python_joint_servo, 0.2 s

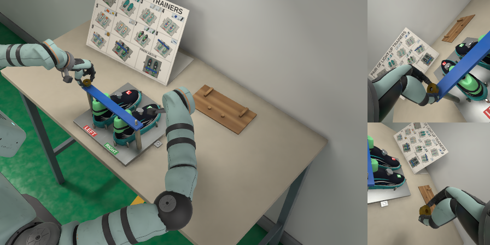R joints 108 63 -74 85 113 -73 39, 638 -152 187, 0 0 -100, 87 50 0, 11, tips 13 23 104, 12 56 105, 5 38 53. L joints 83 70 -43 115 102 -110 95, 550 208 161, 0 0 -100, -100 0 0, 13, tips 13 -21 104, 13 -55 105, 5 -38 53. Torso joints 165. Base. Camera 19 -735 1195, 47 44 -77, 69 -73 1
right.servo_j([1.883, 1.102, -1.296, 1.484, 1.978, -1.282, 0.684])
right.gripper.move(0.011)
right.move_thumb(0.013, 0.023, 0.104)
right.move_index(0.012, 0.056, 0.105)
right.move_middle(0.005, 0.038, 0.053)
left.servo_j([1.443, 1.221, -0.756, 2.009, 1.774, -1.912, 1.665])
left.gripper.move(0.013)
left.move_thumb(0.013, -0.021, 0.104)
left.move_index(0.013, -0.055, 0.105)
left.move_middle(0.005, -0.038, 0.053)
torso.move(0.165)
base.move(0.000, 0.000, 0.000)

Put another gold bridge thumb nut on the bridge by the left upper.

right.servo_j([1.891, 1.105, -1.294, 1.485, 1.984, -1.290, 0.686])
right.gripper.move(0.000)
right.move_thumb(0.015, 0.044, 0.096)
right.move_index(0.016, 0.035, 0.098)
left.servo_j([1.438, 1.216, -0.738, 2.012, 1.780, -1.930, 1.672])
left.gripper.move(0.000)
left.move_thumb(0.015, -0.036, 0.101)
left.move_index(0.014, -0.043, 0.102)
left.move_middle(0.005, -0.037, 0.054)
torso.move(0.162)
